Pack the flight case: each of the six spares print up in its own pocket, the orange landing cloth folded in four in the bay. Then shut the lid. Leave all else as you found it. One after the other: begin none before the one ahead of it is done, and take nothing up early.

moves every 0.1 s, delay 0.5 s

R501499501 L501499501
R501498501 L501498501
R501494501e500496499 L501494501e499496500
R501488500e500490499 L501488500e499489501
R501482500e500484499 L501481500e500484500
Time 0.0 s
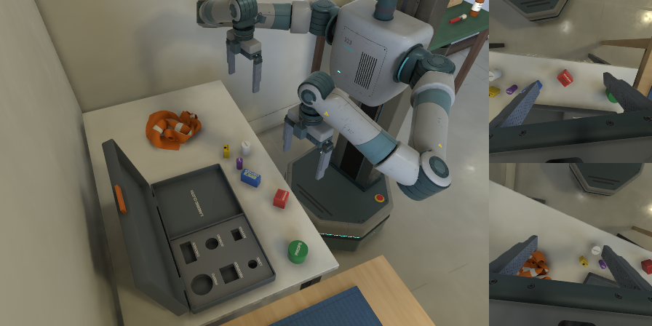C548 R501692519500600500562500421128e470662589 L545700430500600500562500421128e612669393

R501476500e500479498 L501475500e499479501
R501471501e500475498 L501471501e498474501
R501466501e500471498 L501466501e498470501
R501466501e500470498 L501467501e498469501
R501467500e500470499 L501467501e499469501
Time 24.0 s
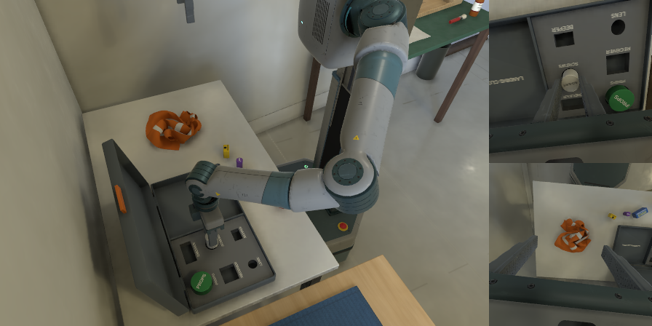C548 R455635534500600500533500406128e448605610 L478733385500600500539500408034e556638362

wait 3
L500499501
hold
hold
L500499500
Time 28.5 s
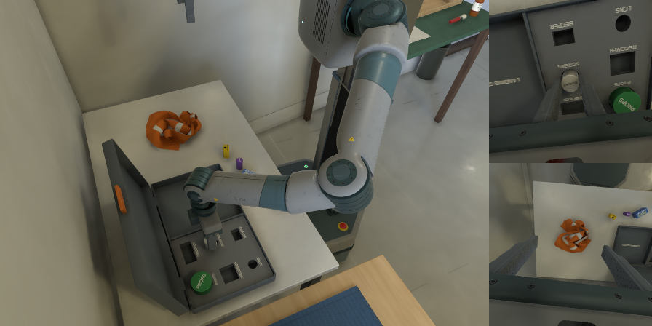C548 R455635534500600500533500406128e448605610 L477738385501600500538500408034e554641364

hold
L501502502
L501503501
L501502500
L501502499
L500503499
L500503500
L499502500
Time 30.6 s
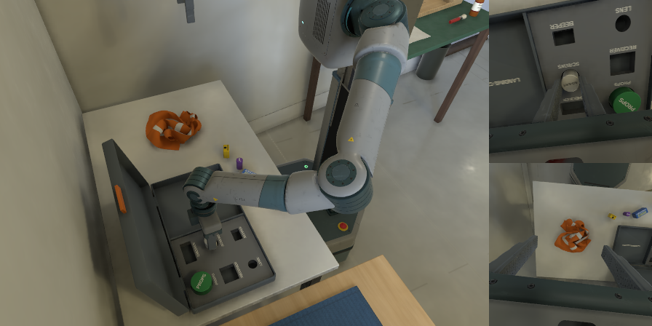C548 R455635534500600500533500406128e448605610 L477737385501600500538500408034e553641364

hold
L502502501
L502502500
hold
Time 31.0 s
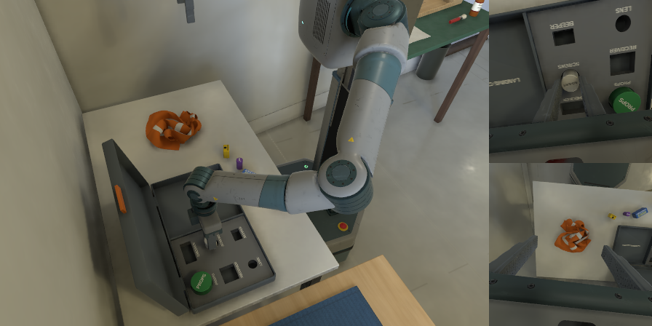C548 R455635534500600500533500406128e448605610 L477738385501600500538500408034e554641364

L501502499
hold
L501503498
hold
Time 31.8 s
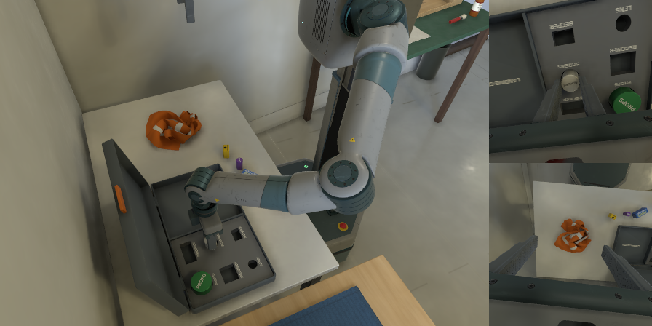C548 R455635534500600500533500406128e448605610 L477738385500600501538501407034e554641364

L497502498
hold
L496503499
L496502500
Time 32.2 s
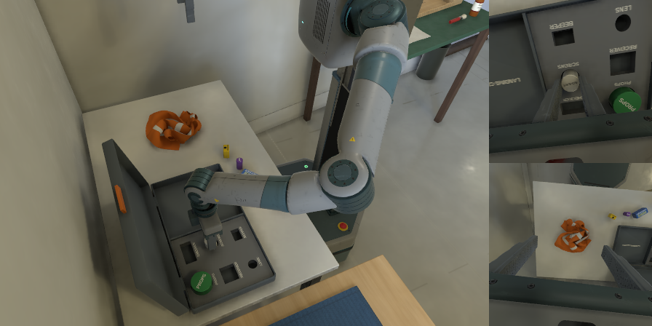C548 R455635534500600500533500406128e448605610 L477738385500600502538501407034e554641364

L497502500
L499502501
L500502501
L502501502
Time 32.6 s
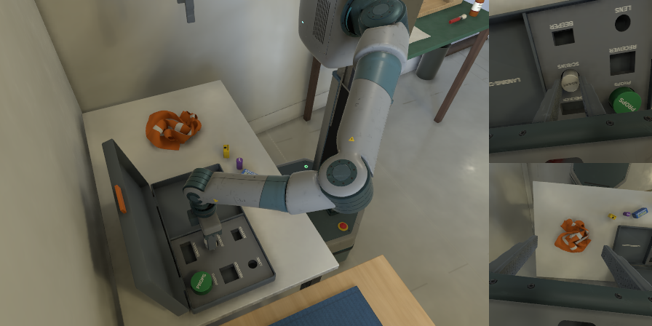C548 R455635534500600500533500406128e448605610 L477737385501600501538501407034e553642364

L503501502
L504502502
L504502502
L504502502
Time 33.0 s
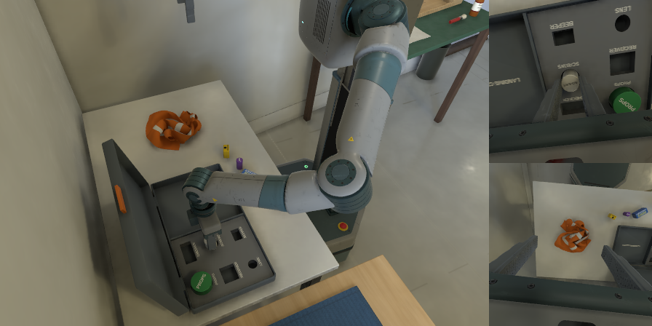C548 R455635534500600500533500406128e448605610 L477737385502600501538500408034e553642364

hold
hold
hold
L502503501
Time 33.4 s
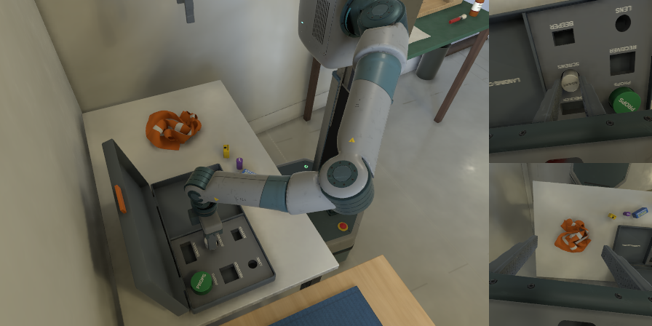C548 R455635534500600500533500406128e448605610 L477738385500600500538500408034e555641364

hold
L502504501
hold
L503504502
L502504503
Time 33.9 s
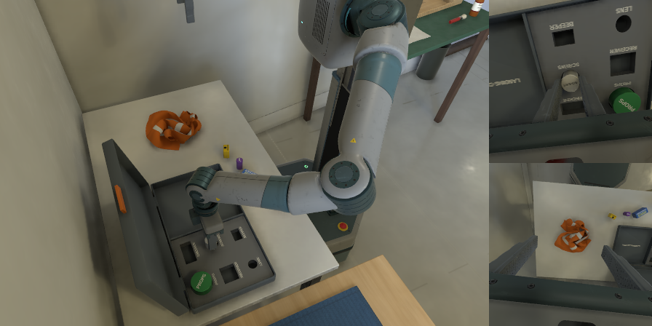C548 R455635534500600500533500406128e448605610 L477738385499600500538500408034e555641364

L503503503
hold
L504503504
L505503504
L505503505
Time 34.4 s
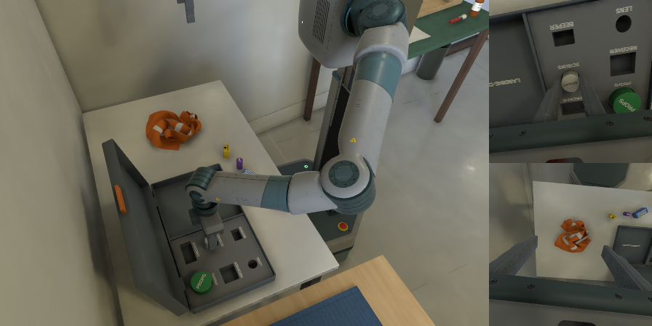C548 R455635534500600500533500406128e448605610 L477738385499600500538500408034e555642364

L506503505
L506503504
L506503502
L506503501
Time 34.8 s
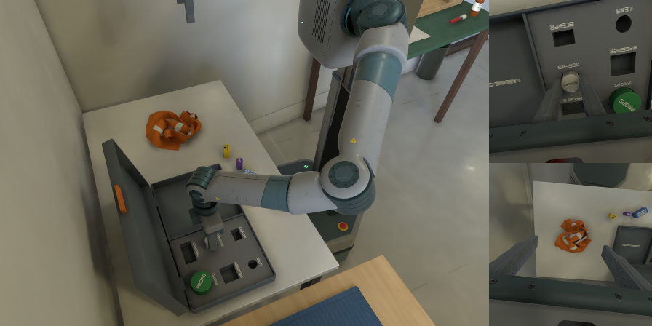C548 R455635534500600500533500406128e448605610 L477738386499600500538500408034e555642364

L507503501
hold
L508503499
L508504499
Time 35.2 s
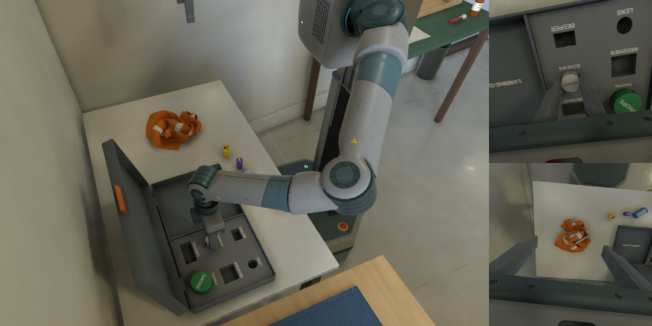C548 R455635534500600500533500406128e448605610 L477738386499600500538500408034e555642364

L508504498
L507504497
hold
L508504496
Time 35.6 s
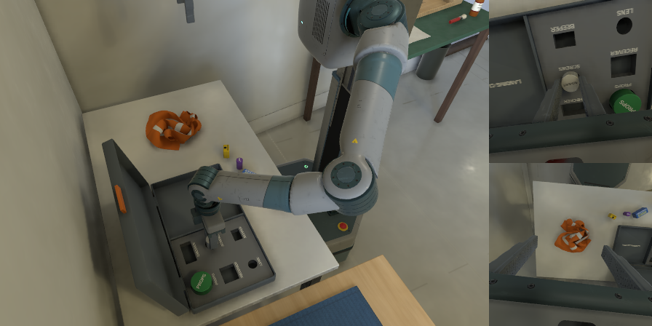C548 R455635534500600500533500406128e448605610 L478738386499600500538501408034e556641363

L507504495
L507504494
L506504493
L505504494
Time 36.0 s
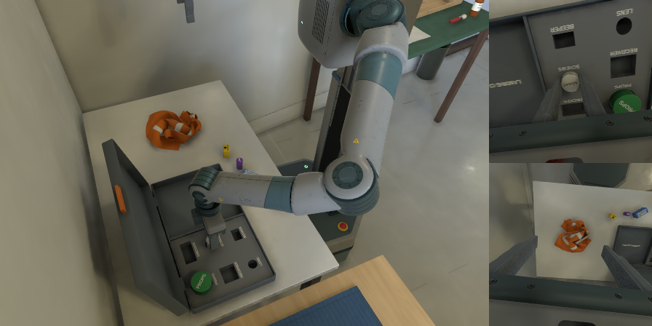C548 R455635534500600500533500406128e448605610 L478738386498600501538502408034e557641363

L504504496
L503504497498499498500
L502504499
L501504499498498499500
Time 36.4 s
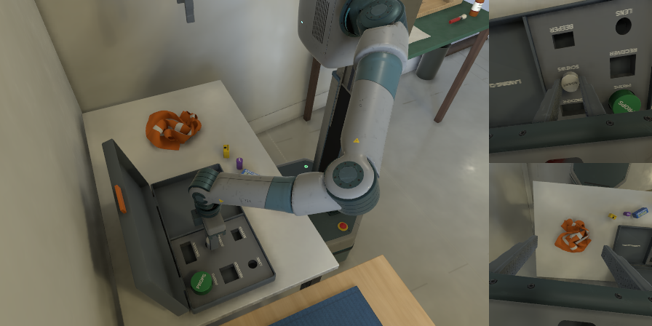C548 R455635534500600500533500406128e448605610 L478738385498600502538503408034e557641363

L501504500
L501504501
L501503501499500500500
L501503501499501500500
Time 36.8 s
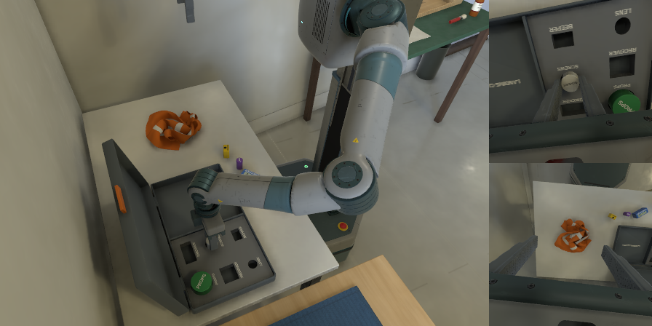C548 R455635534500600500533500406128e448605610 L478738385499600502538502408034e556642363

L501503500
L500503499500501500500
hold
L499503499
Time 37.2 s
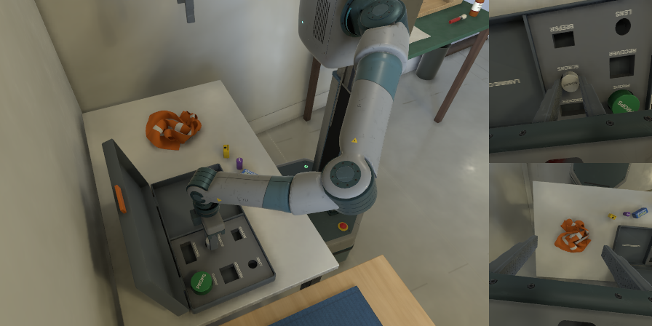C548 R455635534500600500533500406128e448605610 L478738385500600501540500408034e555642364

L498502500
L498502499
L497502499
L497503500
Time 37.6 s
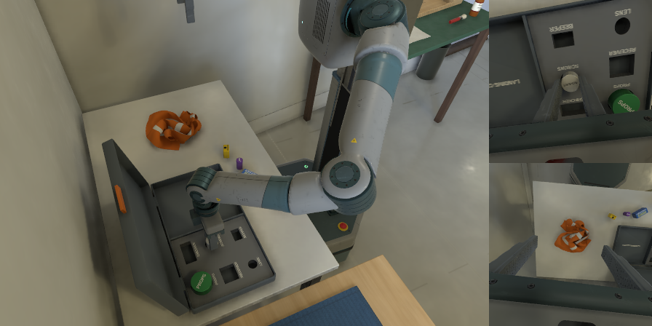C548 R455635534500600500533500406128e448605610 L478738385500600501538501408034e555642364

L497502500
L497502501
L498502502
L497502502
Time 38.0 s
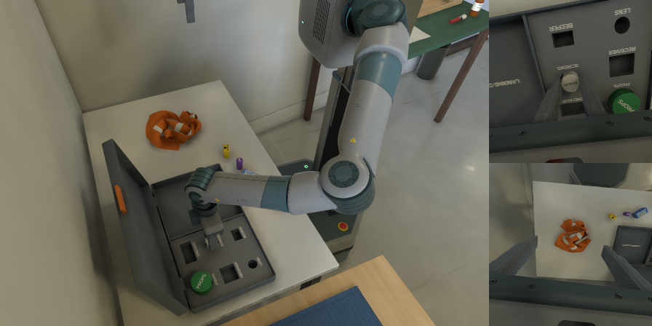C548 R455635534500600500533500406128e448605610 L477738385501600501538500408034e555642364

hold
L497502503
L496502504
L496502505
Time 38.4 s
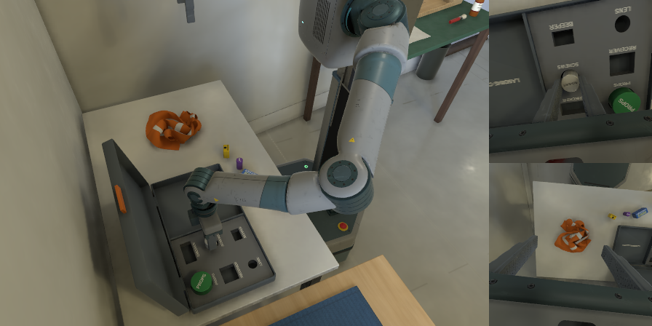C548 R455635534500600500533500406128e448605610 L477738385501600500538500408034e554642364

L496502506
L496501506
L498501506
L499501505
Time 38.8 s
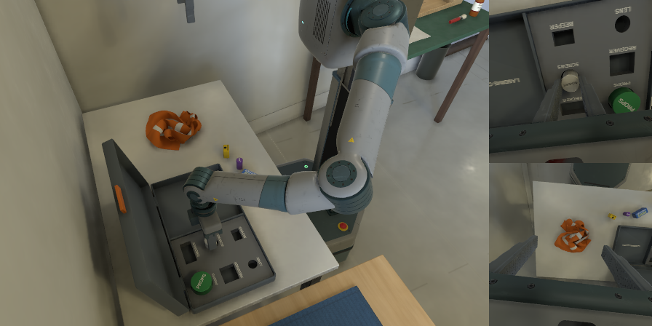C548 R455635534500600500533500406128e448605610 L477738385501600500539499408034e554642364

L501501504
L502501503502499502500
L503501502501499501500
L503502501
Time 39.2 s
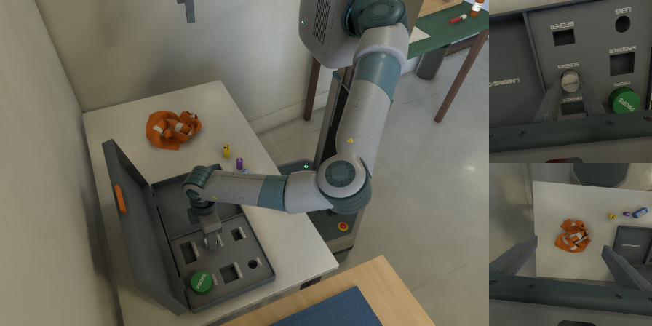C548 R455635534500600500533500406128e448605610 L477738385502600499539498408034e553642365

L503502500
L503502500
hold
hold
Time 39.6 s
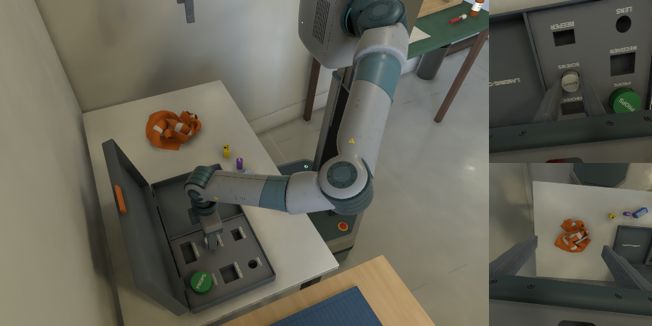C548 R455635534500600500533500406128e448605610 L477738386500600500539499408034e554642364

L503503502
hold
L504503503
L505503503
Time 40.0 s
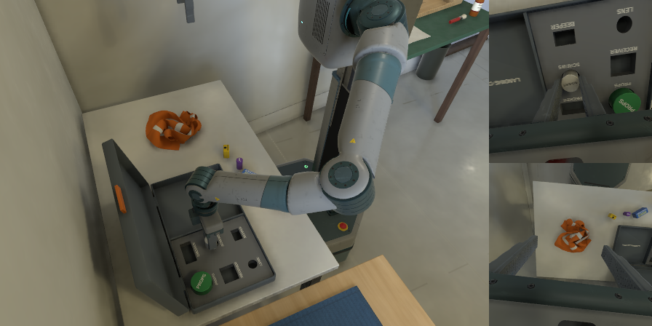C548 R455635534500600500533500406128e448605610 L477738386500600500539500408034e555642364

L505503504
L506504504
L506504505
L506503504
L507503504
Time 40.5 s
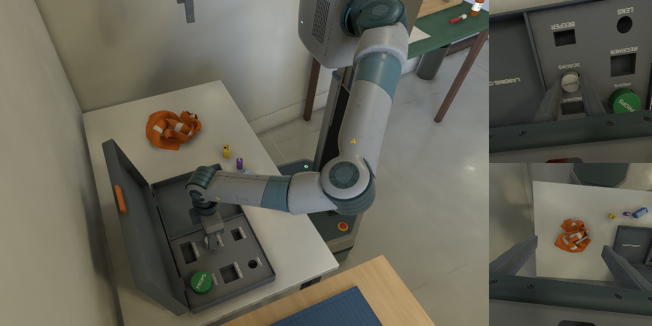C548 R455635534500600500533500406128e448605610 L477738386499600500540500408034e555642364

hold
L507504504
L507504503
L508503503
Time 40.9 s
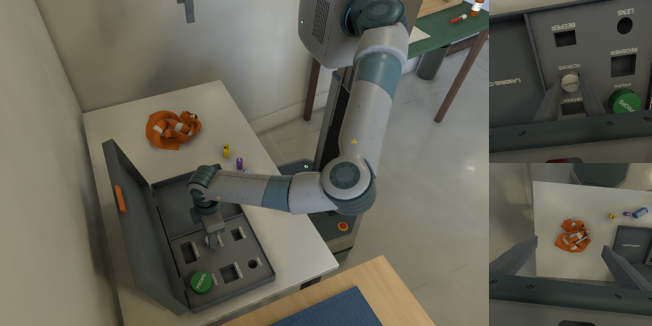C548 R455635534500600500533500406128e448605610 L477738386499600499540500408034e555642364

L509504502
hold
hold
L507504502
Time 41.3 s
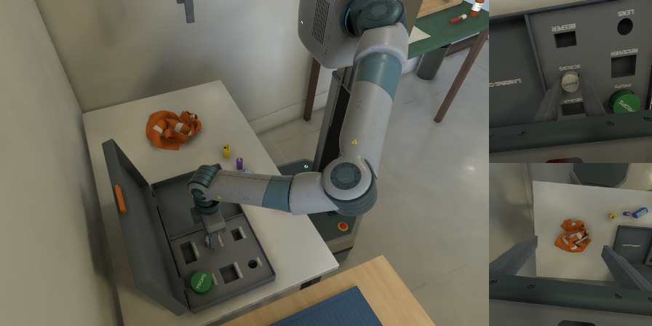C548 R455635534500600500533500406128e448605610 L478738386499600499540500408034e556642363

L505504501501499498500
L504504500
L503504500
L501504500500499498500
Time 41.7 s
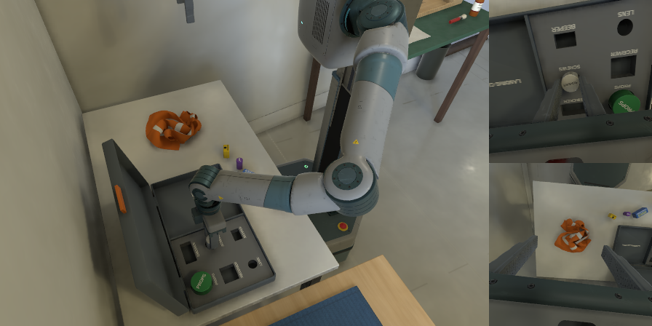C548 R455635534500600500533500406128e448605610 L478737386498600500540500408034e557642363

L501504499
L500503499
L500503499
hold
L502503500
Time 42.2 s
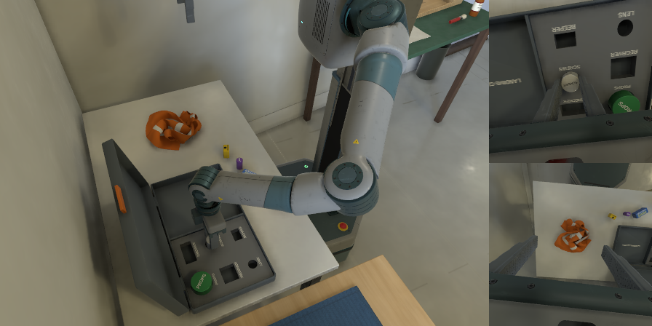C548 R455635534500600500533500406128e448605610 L478738386498600501540501409034e557642363

L503503500
L503503500499501500500
hold
hold
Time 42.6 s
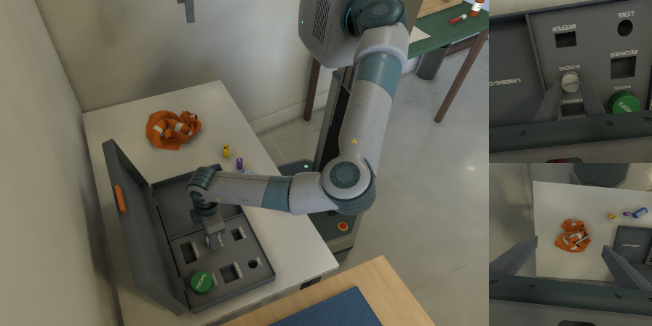C548 R455635534500600500533500406128e448605610 L478738386500600501541501409034e555642364

L503503500
L504503499
L504503498
hold
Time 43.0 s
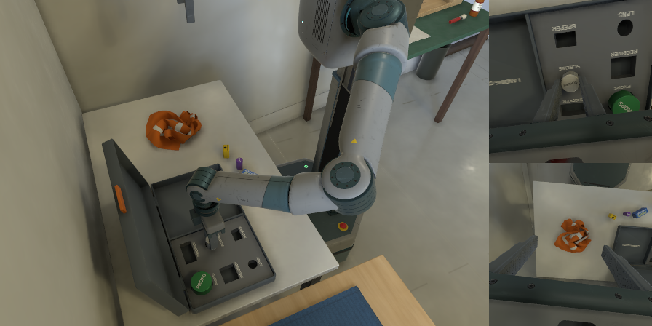C548 R455635534500600500533500406128e448605610 L478738386500600501541501409034e555642364

L505503497
L505503496
L505503495
L504503495
L503503495
